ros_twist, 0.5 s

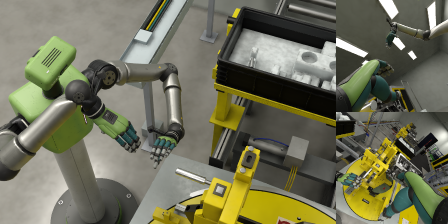R 462 -1 1465, 0 0 -100, 92 39 0, 96, tips 15 -12 123, 21 106 124, 4 106 125, -13 107 122, -28 104 102. L 466 127 1160, 44 -89 -8, -4 8 -100, 59, tips 15 -10 124, 22 -84 126, 4 -83 126, -12 -84 122, -28 -94 108. Camera 1139 -423 2678, -43 40 -81, 70 71 -2

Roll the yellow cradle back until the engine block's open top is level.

right_twist: {linear: {x: 0.000, y: 0.000, z: 0.000}, angular: {x: 0.00, y: 0.00, z: 0.00}}
right_gripper: {position: 0.096}
right_thumb: {thumb_x: 0.000, thumb_y: 0.000, thumb_z: 0.000}
right_index: {index_x: 0.000, index_y: 0.000, index_z: 0.000}
right_middle: {middle_x: 0.000, middle_y: 0.000, middle_z: 0.000}
right_ring: {ring_x: 0.000, ring_y: 0.000, ring_z: 0.000}
right_little: {little_x: 0.000, little_y: 0.000, little_z: 0.000}
left_twist: {linear: {x: -0.069, y: 0.008, z: 0.126}, angular: {x: 0.01, y: -0.01, z: -0.24}}
left_gripper: {position: 0.060}
left_thumb: {thumb_x: 0.000, thumb_y: 0.000, thumb_z: 0.000}
left_index: {index_x: 0.000, index_y: 0.000, index_z: 0.000}
left_middle: {middle_x: 0.000, middle_y: 0.000, middle_z: 0.000}
left_ring: {ring_x: 0.000, ring_y: 0.000, ring_z: 0.000}
left_little: {little_x: 0.000, little_y: 0.008, little_z: 0.002}
